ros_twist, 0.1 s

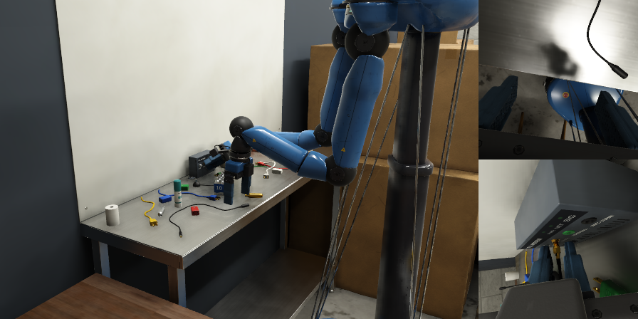R 608 -301 51, 85 32 -43, -23 -50 -84, 17. L 438 120 81, 7 -3 -100, -42 -91 0, 94. Base. Camera 277 1482 606, 11 -95 -28, -99 -11 0

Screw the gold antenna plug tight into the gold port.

right_twist: {linear: {x: 0.003, y: 0.003, z: -0.001}, angular: {x: -0.38, y: 0.23, z: 0.02}}
right_gripper: {position: 0.022}
left_twist: {linear: {x: 0.000, y: 0.000, z: 0.000}, angular: {x: 0.00, y: 0.00, z: 0.00}}
left_gripper: {position: 0.094}
cmd_vel: {linear: {x: 0.000, y: 0.000}, angular: {z: 0.00}}
